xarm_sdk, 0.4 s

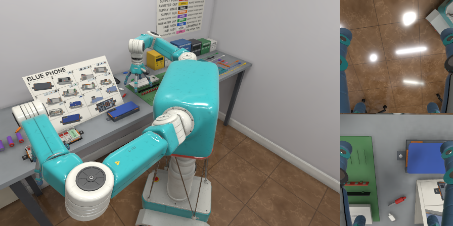R 318 -177 158, 1 0 -100, 99 15 1, 126, tips 0 -73 123, 73 0 123, 0 73 123, -73 0 123. L 422 412 156, 0 0 -100, 0 -100 0, 126, tips 0 73 123, 73 0 123, 0 -73 123, -73 0 123. Base. Camera -12 762 729, 11 -78 -62, -98 -19 6
right.set_servo_cartesian([318.1, -176.5, 158.4, 179.5, 0.1, 98.4])
right.set_gripper_position(850)
right.move_thumb(0.0, -72.8, 123.2)
right.move_index(72.7, 0.0, 123.5)
right.move_middle(0.0, 72.8, 123.4)
right.move_ring(-72.7, 0.0, 123.3)
left.set_servo_cartesian([422.3, 412.1, 155.6, 180.0, 0.1, 0.0])
left.set_gripper_position(850)
left.move_thumb(0.0, 72.7, 123.1)
left.move_index(72.8, 0.0, 123.1)
left.move_middle(0.0, -72.8, 123.1)
left.move_ring(-72.8, 0.0, 123.1)
base.move(0.0, 0.0, 0.0)

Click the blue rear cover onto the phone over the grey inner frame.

finish()
